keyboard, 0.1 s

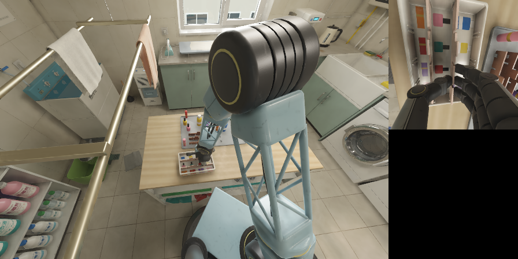R 51 822 377, -3 98 19, -14 -19 97, 0, tips 0 -12 175, 30 9 177, 0 9 177, -30 9 177. Base. Head 31 53. Camera 875, 0 80 60, 100 0 0

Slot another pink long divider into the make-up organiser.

> f2
